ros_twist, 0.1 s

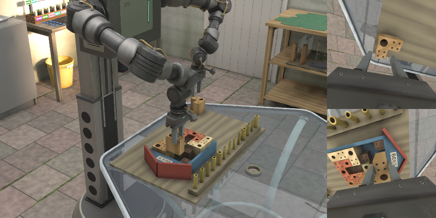R 429 -122 885, 0 0 -100, -2 -100 0, 35. L 212 387 835, 0 0 -100, 3 -100 0, 53. Base. Camera 1184 -1312 1772, -50 72 -47, 82 57 1

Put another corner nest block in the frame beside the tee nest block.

right_twist: {linear: {x: 0.003, y: 0.000, z: -0.016}, angular: {x: 0.00, y: 0.00, z: 0.00}}
right_gripper: {position: 0.000}
left_twist: {linear: {x: -0.001, y: -0.007, z: -0.013}, angular: {x: 0.00, y: 0.00, z: 0.00}}
left_gripper: {position: 0.053}
cmd_vel: {linear: {x: 0.000, y: 0.000}, angular: {z: 0.00}}
